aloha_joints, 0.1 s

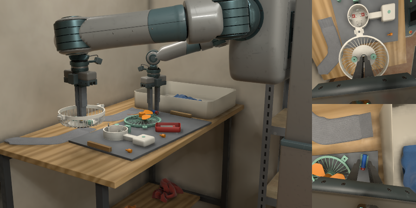R joints 73 36 -93 66 82 -72 47, 713 -327 37, 0 0 -100, -27 -96 0, 30. L joints 83 37 -95 90 84 -80 -40, 658 230 149, 0 1 -100, -100 5 0, 5. Torso joints 784. Base. Camera -400 1298 569, 54 -80 -25, -83 -56 0
[1.446, 0.652, -1.666, 1.562, 1.467, -1.404, -0.700, 0.04, 1.268, 0.630, -1.630, 1.149, 1.439, -1.250, 0.824, 0.24, 0.784, 0.000, 0.000, 0.000]

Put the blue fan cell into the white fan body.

[1.447, 0.652, -1.665, 1.563, 1.467, -1.405, -0.700, 0.00, 1.259, 0.625, -1.630, 1.141, 1.434, -1.241, 0.822, 0.24, 0.784, 0.000, 0.000, 0.000]
